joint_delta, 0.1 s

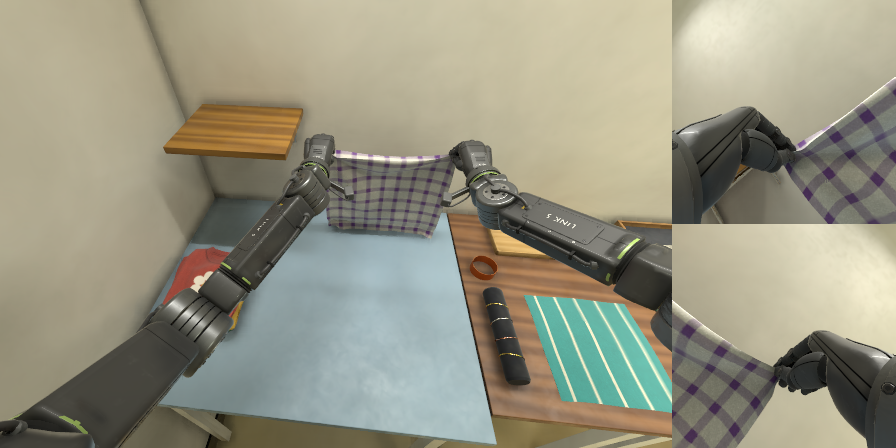R joints 72 40 -88 74 -31 -32 114, 760 -216 303, 78 7 -62, 62 5 78, 0, tips 17 45 101, 20 52 108, 5 36 101, -11 39 103, -24 40 92. L joints 44 7 -34 70 -32 -31 59, 760 79 302, 78 -4 -63, -63 3 -78, 0, tips 13 -34 104, 18 -42 105, 4 -41 105, -11 -38 102, -23 -40 92. Torso joints 834. Base. Camera 137 6 706, 69 6 -72, 9 -100 0

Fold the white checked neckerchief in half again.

R460543498587493449491500t502530477i495468484m499497498r500500500l500500500 L425521499589486471496500t507461474i497525486m500512492l500500500 B500500500
